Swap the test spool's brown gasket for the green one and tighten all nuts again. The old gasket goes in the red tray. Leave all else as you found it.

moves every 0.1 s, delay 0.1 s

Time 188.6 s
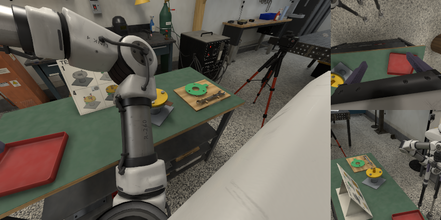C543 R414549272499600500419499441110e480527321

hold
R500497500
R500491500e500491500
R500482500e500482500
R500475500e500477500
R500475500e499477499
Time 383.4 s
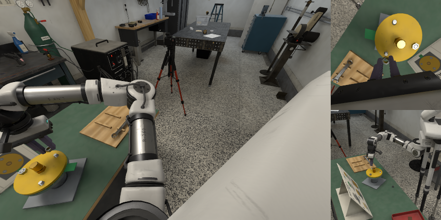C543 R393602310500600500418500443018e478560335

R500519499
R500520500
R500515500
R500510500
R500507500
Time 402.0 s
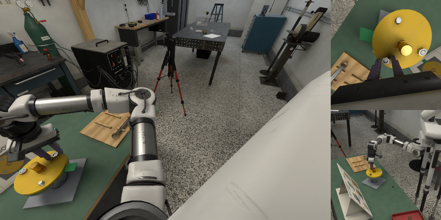C543 R392613310500600499436499424028e479567336

R500500500501465500500
R500501500500487500500
hold
R500500501500500500500
hold
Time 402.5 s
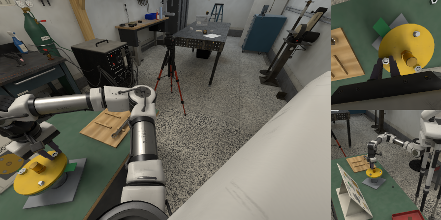C543 R392613310500600500463500407018e479566336

hold
R500499500500500500497
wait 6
R500499500500525500500
R500499500500549500500
R500499500500560500500
R500499500500561500500
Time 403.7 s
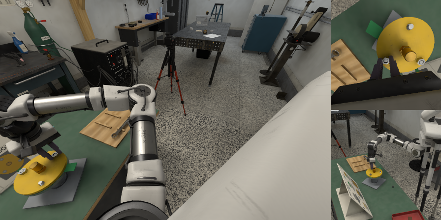C543 R392613310500600500426500433018e479563335

R500499500500561500500
R500499500500561500500
R500499500500561499500
R500499499500561499500
R500499499501561500500
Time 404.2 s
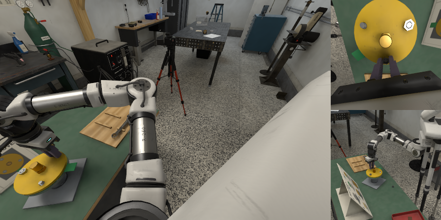C543 R392613310500600500407500537018e480556334

R500499499501561500500
R500499499500561500500
R500499499500562500500
R500499499500561500500e500491497
R500499499500561500500e499501500
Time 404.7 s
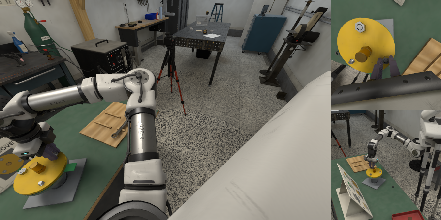C543 R392613310500600500492500600018e481548332

R500499499500561500500
R500499499500561500500e500503501
R500499499500561500500
R500499499500561500500e499498499
R500499499500561500500e499503501
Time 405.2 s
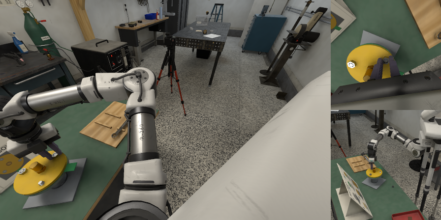C543 R392613310500600500591500541018e481547331

R500499499500561500500
R500499499500561500500e499506502
R500499499500557500510
R500499499499537500500
hold
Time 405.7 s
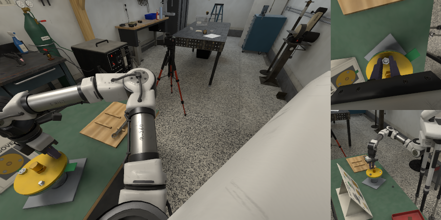C543 R392613310500600500585500448018e480548331

hold
R500500501500500500500
R500500501
hold
hold
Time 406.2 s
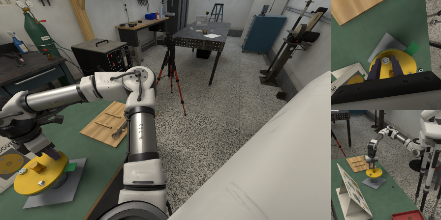C543 R392612310500600500584500446028e481548332

R500500500500476500500e499510503
R500501500500451500500
R500501500500441500500
R500500500500440500500
R500500500500440500500
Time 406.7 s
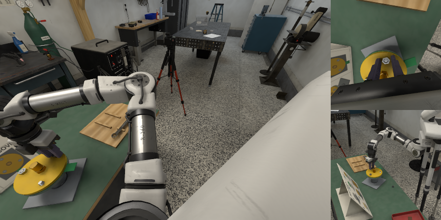C543 R393613310500600500598500520028e480554333

R500500500500440500500
R500500500500440500500
R500500500500440500500
R500500500500440500500
R500500500499440500500
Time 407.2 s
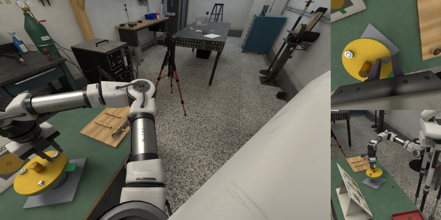C543 R392612310500600500527500596028e479561335

R500500500499440500500e497514502
R500500500500441500500
R500501500500441500500
R500500500500440500500
R500500501500440500500
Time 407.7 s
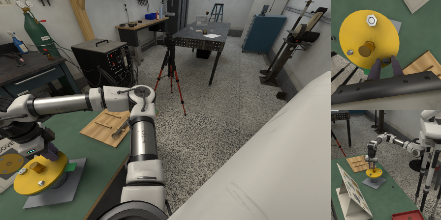C543 R392613310500600500427500569028e478567336

R500500500499440500500e500500500
R500500500499440500500e501493499
R500500500500440500500
R500500500500440501500
R500500500500440500500
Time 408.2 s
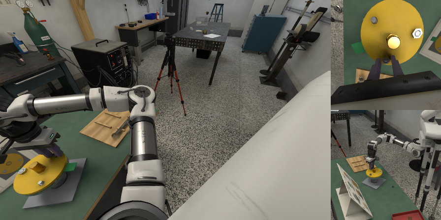C543 R392612310500600500406500467028e478567336

R500500500500440500500e502496500
R500500500500440500500e501491499
R500500500500440500500
R500500500500444500471
R500500500500465500500
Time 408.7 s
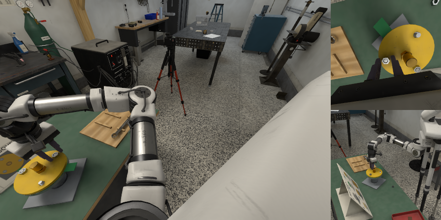C543 R392612310500600500484500401028e478567336

R500500500500487500500
hold
hold
hold
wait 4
R500501500
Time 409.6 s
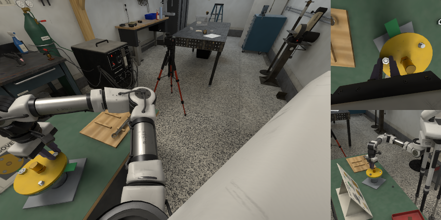C543 R392612310500600500495500400018e478568336

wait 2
R500501500500523500500
R500501500500546500500
R500502500500556500500
R500502500500557500500
R500502500500557500500
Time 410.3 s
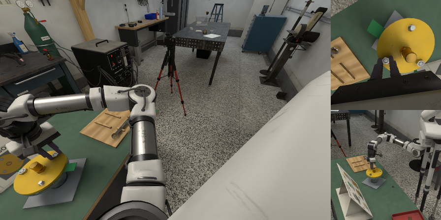C543 R392613310500600500430500429018e479564335

R500502499500557500500
R500502499500557500500
R500502499500557500500
R500502499500557500500
R500502499500557500500
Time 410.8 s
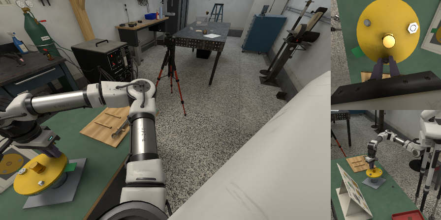C543 R392613310500600500403500525018e480558334

R500502499500557500500
R500502499500557500500
R500502499500557500500
R499502499500557500500
R499502499500557500500e500489497
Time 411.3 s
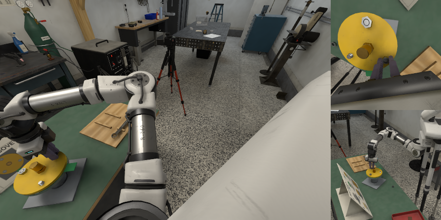C543 R392613310500600500473500596018e480551332

R499502499500557500500
R499502499500557500500e499500500
R499502499500557500500e499502500
R499502499500557500500
R499502499500557500500e499501500
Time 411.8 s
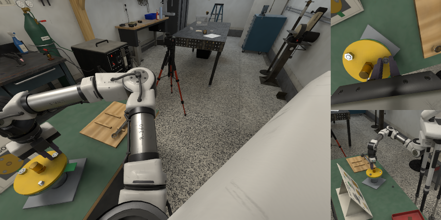C543 R392613310500600500576500565018e480547331

R499502499500557500500e498503501
R499501499500557500500e499500500
R500501499500557500500e499503501
R500501499500555500500
R500501499500544500500
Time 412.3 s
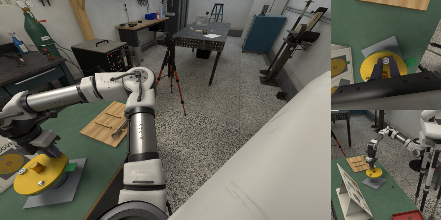C543 R392613310500600500595500470018e480548331

R500501499500532500500e499495498
R499501499500525500500
R500501499500522500500
R500501499500515500500
hold
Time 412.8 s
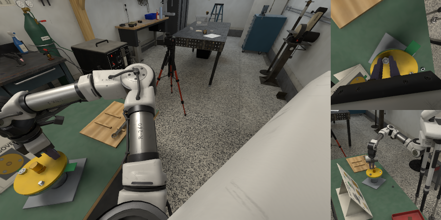C543 R392613310500600500579501438018e480545331

hold
hold
R500500500500500500500
hold
hold
hold
R500500500500500500514
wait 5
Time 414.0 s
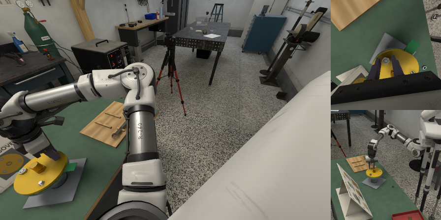C543 R392613310500600501578501438032e481545330

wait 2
R500492499500501500500e500505502
R500482498499500500500e500509503
R500472497499496500500e500503501
R501467493500488500503
R503476484501474500500
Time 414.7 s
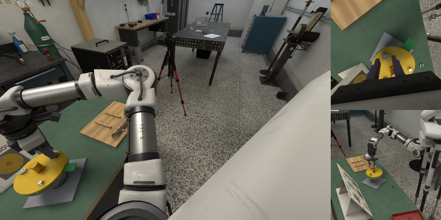C543 R393604309500600500581500441032e481546331

R505490476500460500500
R505498472500453500500
R505500471500451500503
R505500470500451499500e488513503
R505501471500451499500e488516504
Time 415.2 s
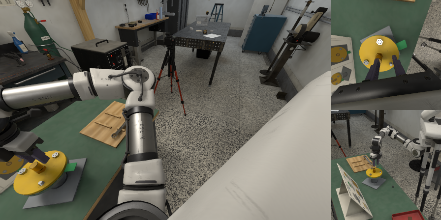C543 R395600295499600500599501513035e477550332

R505503472500452500500
R506506472499452500500
R505509471499452500500
R505513471500452500500
R505515471500451500500
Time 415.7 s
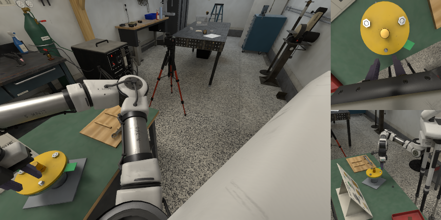C543 R398603280500600500553500585035e470558333

R506517471500451499500e481520500
R505523471500452500500e479526499
R505530471500452500500e480525498
R505534471499452500500e481526497
R505534472499452500500e481524495
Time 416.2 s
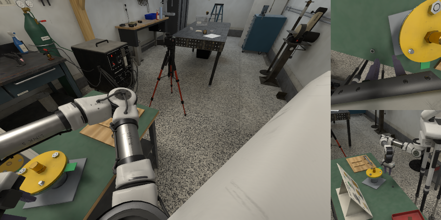C543 R401615265500600501467499594035e459570332

R504533474500455500500e480524494
R504530476500460500500e481520493
R503523480500469500500
R503517486500477500500
R501508493500488500500
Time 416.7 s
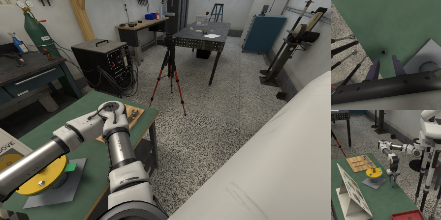C543 R403631252500600501412500547035e451579329

R500503498499496500500
R500500500
hold
hold
hold
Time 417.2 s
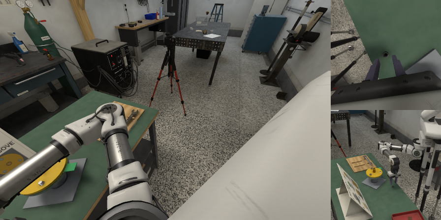C543 R403631251500600500410500544035e451579329

hold
R500509500500501500500
R500518500500502500500
R500520500
R500516500
R500513500
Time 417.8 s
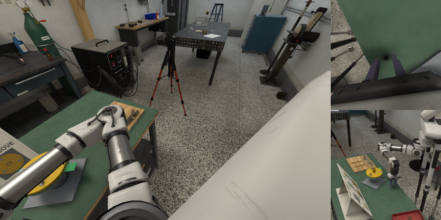C543 R403639251500600500411500545035e451583329

R500511500
R500507500
hold
hold
R500500500501500500479
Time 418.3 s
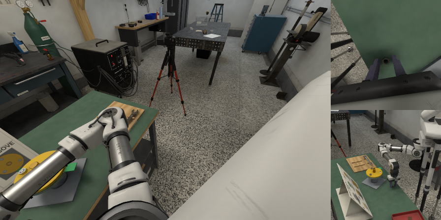C543 R403642251500600500411500545035e451584329

hold
R500500500500500500500
hold
hold
hold
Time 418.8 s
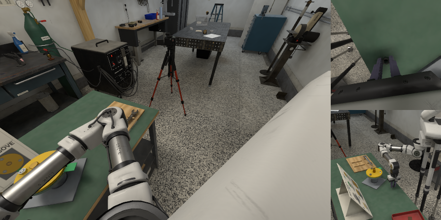C543 R403642251500600500411500545018e451584328

hold
R500500500500500500493
R500500500500500500504
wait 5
R500490500
R500480501500499500500
R499469505500491500500
R498463511500480500500e506484503
